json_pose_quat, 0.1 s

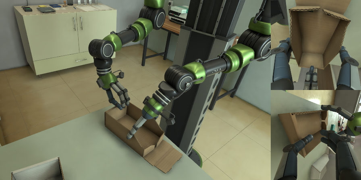R 403 -79 105, 5 78 -63, 2 63 78, 20, tips 0 -17 145, 12 20 147, -12 20 146. L 407 33 74, 0 -32 -95, 100 1 -1, 126, tips 0 73 146, 12 -71 148, -12 -72 147. Base. Camera 861 321 592, -67 -49 -56, -64 76 9
{"right": {"position": [0.403, -0.079, 0.105], "rotation": [0.016, 0.021, 0.901, 0.432], "gripper": 0.020, "thumb": [0.000, -0.017, 0.145], "index": [0.012, 0.020, 0.147], "middle": [-0.012, 0.020, 0.146]}, "left": {"position": [0.407, 0.033, 0.074], "rotation": [0.111, 0.695, 0.701, -0.116], "gripper": 0.126, "thumb": [0.000, 0.073, 0.146], "index": [0.012, -0.071, 0.148], "middle": [-0.012, -0.072, 0.147]}, "base": [0.000, 0.000, 0.000]}

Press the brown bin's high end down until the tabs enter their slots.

{"right": {"position": [0.401, -0.078, 0.092], "rotation": [0.011, 0.020, 0.895, 0.446], "gripper": 0.052, "thumb": [0.000, -0.047, 0.149], "index": [0.012, 0.019, 0.147], "middle": [-0.012, 0.020, 0.147]}, "left": {"position": [0.408, 0.033, 0.073], "rotation": [0.109, 0.694, 0.702, -0.116], "gripper": 0.123, "thumb": [0.000, 0.069, 0.148], "index": [0.012, -0.070, 0.148], "middle": [-0.012, -0.071, 0.148]}}
